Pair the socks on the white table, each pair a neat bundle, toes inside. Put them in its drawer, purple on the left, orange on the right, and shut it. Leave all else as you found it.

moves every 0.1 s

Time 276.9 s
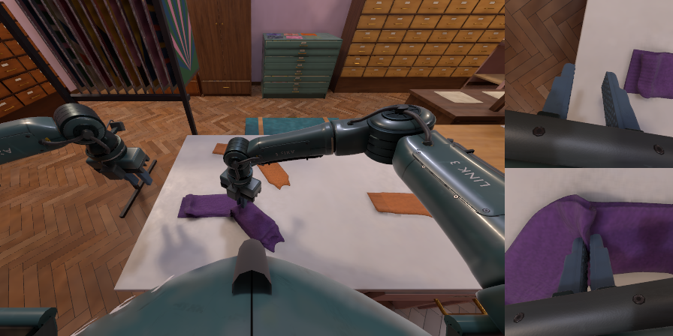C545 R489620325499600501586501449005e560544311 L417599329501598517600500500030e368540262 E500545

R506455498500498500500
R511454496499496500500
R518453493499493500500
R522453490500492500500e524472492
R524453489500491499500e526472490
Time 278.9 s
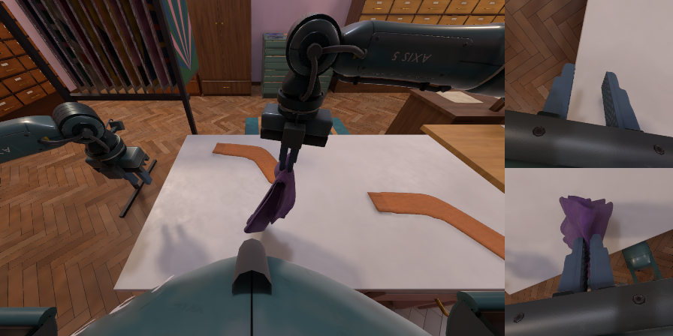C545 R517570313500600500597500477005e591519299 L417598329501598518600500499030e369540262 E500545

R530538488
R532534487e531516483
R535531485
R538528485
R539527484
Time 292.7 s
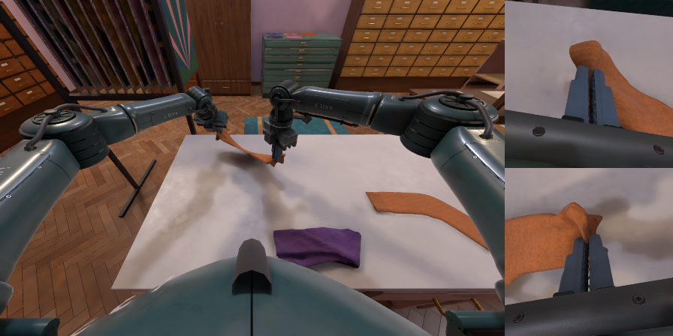C545 R517601357500600500552500415004e575540309 L463601402509583555599500484004e419546308 E500545

B498487500
B498484500
B498481500
B497479500
B497477501
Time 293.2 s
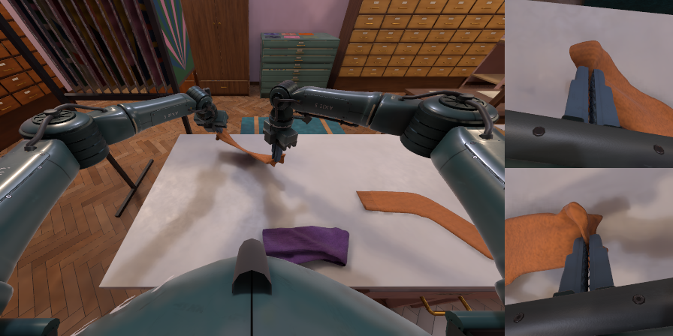C545 R518601357500600500552500415004e575540309 L463601402509583555599500484004e420546308 E500545

B496475501
B496472500
B496470500
B496469500
B495467500
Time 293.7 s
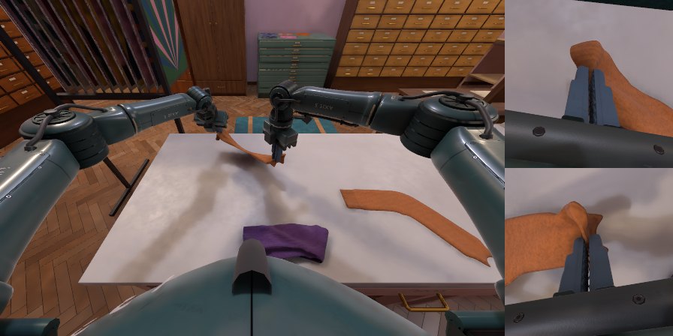C545 R517601357500600500552500415004e575540309 L463601402509583555599500484004e420546308 E500545

B495466500
B495464501
B495463501
B495461500
B495461500
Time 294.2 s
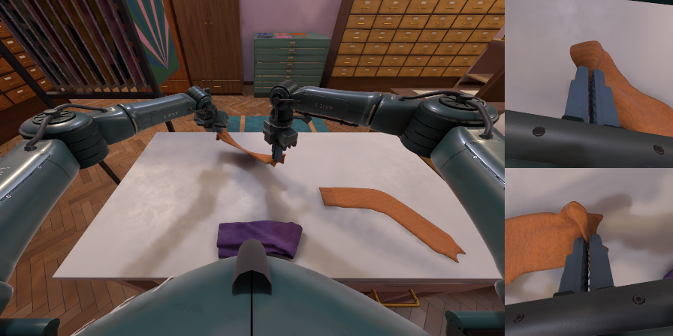C545 R518601357500600500552500415004e575540309 L463601402509583555599500484004e420546308 E500545

B494460500
B494459500
B494459500
B495459501
B495459501
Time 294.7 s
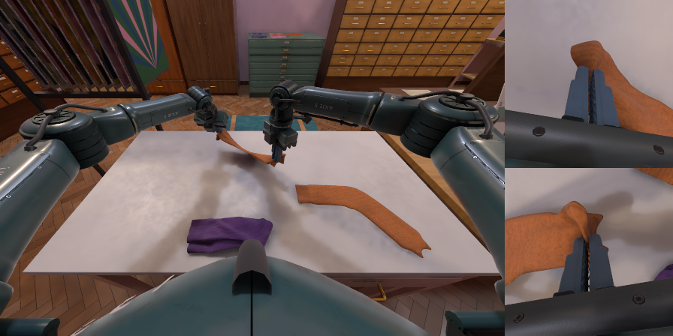C545 R517601357500600500552500415004e575540309 L463601402509583555599500484004e419546308 E500545

B494458501
B494459500
B494459500
B495460500
B495461500
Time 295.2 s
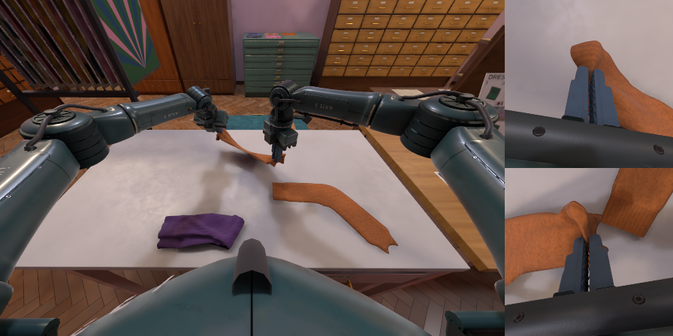C545 R518601357500600500552500415004e575540309 L463601402509583555599500484004e420546308 E500545

B495462500
B494463501
B495464501
B495466500
B496468500
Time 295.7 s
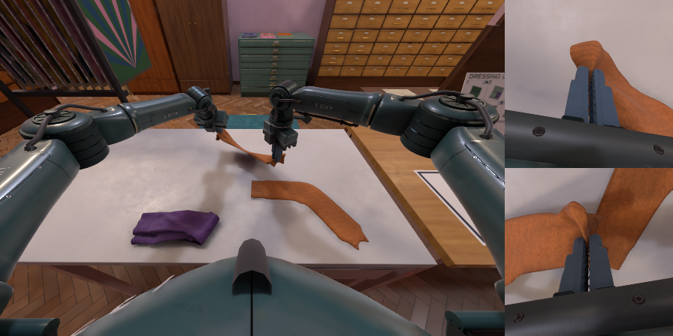C545 R517601357500600500552500415004e575540309 L463601402509583555599500484004e419546308 E500545

B496469500
B496471500
B496473500
B496475501
B497477501
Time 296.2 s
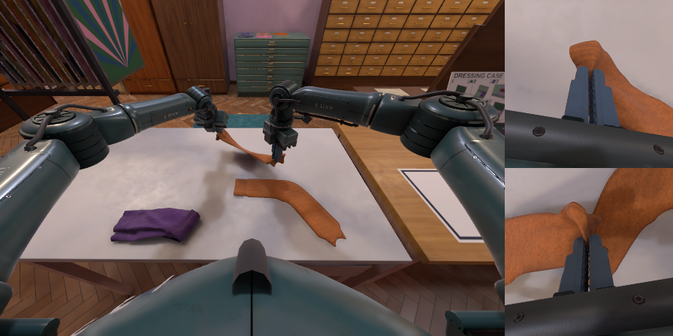C545 R517601357500600500552500415004e575540309 L463601402509583555599500484004e420546308 E500545

B497480500
B498483500
B498485500
B498487500
B498490500
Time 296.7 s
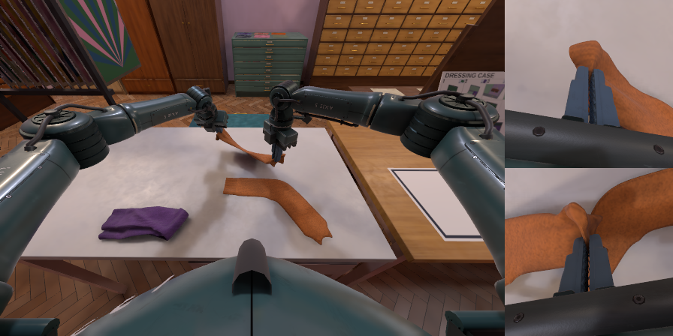C545 R517601357500600500552500415004e575540309 L463601402509583555599500484004e420546308 E500545

B499493500
B500495500
hold
hold
hold
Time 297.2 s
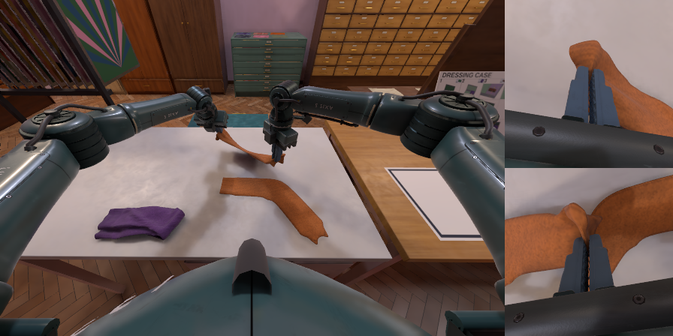C545 R517601357500600500552500415004e575540309 L463601402509583555599500484004e419546308 E500545

hold
hold
hold
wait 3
R512502481 L508502478499499500500
R524504461 L517504456497498500500
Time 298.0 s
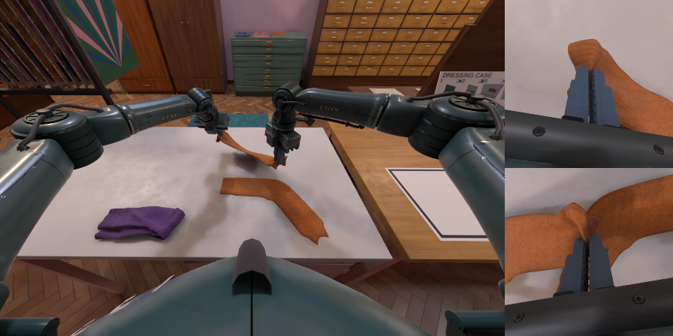C545 R521601352500600500552500415004e578540307 L465602396508584554599500485004e418545307 E500545

R530504451 L521503445497497501500
R530504452 L521503446497497501500
R530505453 L520505446496497501500
R529505452499501500500 L521505446496497500500
R529506451 L520506446496497500500
